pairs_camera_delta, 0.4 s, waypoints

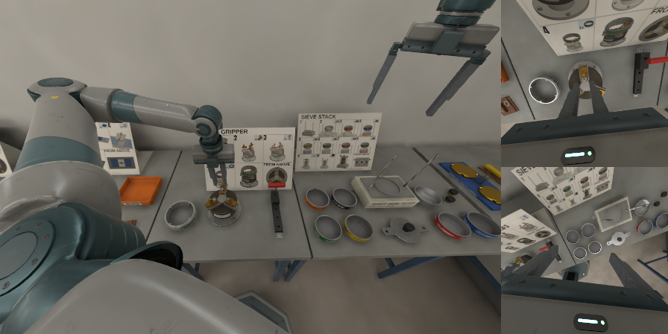R 404 -170 452, 0 69 72, 87 35 -34, 128. L -117 55 643, 0 69 72, 100 -3 2, 25. Base. Camera 682, 0 -69 -72

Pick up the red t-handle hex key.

R: position x=+0 y=+0 z=+0 rotation rx=+0.1 ry=+0.0 rz=+0.0 | L: position x=+1 y=-1 z=+0 | base forward=+0 left=+0 turn_left=+0.6
